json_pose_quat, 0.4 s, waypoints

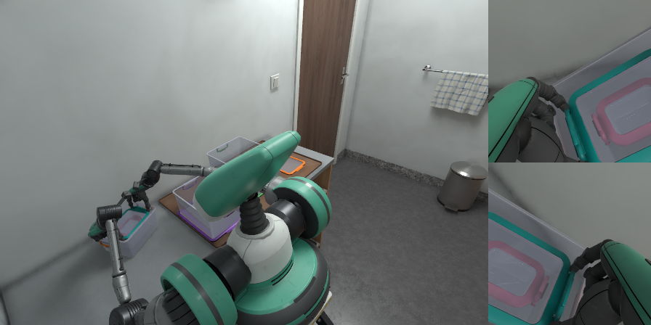R 699 74 99, -7 14 -99, 90 44 0, 47, tips 14 5 125, 15 88 126, 6 45 63, -10 43 56, -22 42 51. L 628 226 96, 6 -14 -99, -90 -44 0, 47, tips 13 -3 125, 14 -86 125, 6 -45 62, -10 -43 56, -22 -42 50. Base. Camera -277 349 866, 61 -58 -54, -71 -70 -6
{"right": {"position": [0.699, 0.074, 0.099], "rotation": [0.067, -0.526, -0.847, -0.039], "gripper": 0.047, "thumb": [0.014, 0.005, 0.125], "index": [0.015, 0.088, 0.126], "middle": [0.006, 0.045, 0.063], "ring": [-0.010, 0.043, 0.056], "little": [-0.022, 0.042, 0.051]}, "left": {"position": [0.628, 0.226, 0.096], "rotation": [0.043, 0.847, -0.526, 0.065], "gripper": 0.047, "thumb": [0.013, -0.003, 0.125], "index": [0.014, -0.086, 0.125], "middle": [0.006, -0.045, 0.062], "ring": [-0.010, -0.043, 0.056], "little": [-0.022, -0.042, 0.050]}, "base": [0.000, 0.000, 0.000]}

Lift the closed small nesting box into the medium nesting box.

{"right": {"position": [0.698, 0.075, 0.091], "rotation": [0.070, -0.526, -0.847, -0.043], "gripper": 0.031, "thumb": [0.014, 0.011, 0.125], "index": [0.016, 0.080, 0.126], "ring": [-0.011, 0.042, 0.056], "little": [-0.021, 0.042, 0.051]}, "left": {"position": [0.628, 0.227, 0.089], "gripper": 0.032, "thumb": [0.016, -0.014, 0.125], "index": [0.015, -0.076, 0.125], "ring": [-0.010, -0.043, 0.055]}}
